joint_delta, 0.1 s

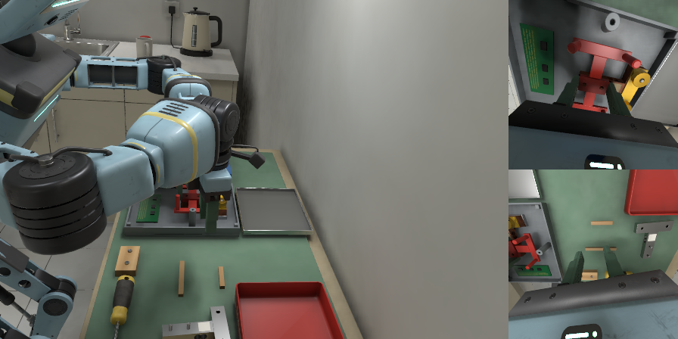R joints 129 46 -90 103 -83 93 45, 514 -228 940, 0 2 -100, 20 -98 -2, 37. L joints 120 13 -92 93 -91 88 -11, 490 2 863, 0 -1 -100, 100 -1 0, 50. Torso joints 355. Base. Camera 465 -927 1393, 16 89 -43, 99 -14 9

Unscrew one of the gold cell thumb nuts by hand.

R500500500500500500500499 L503500502501503503500490 B500500500
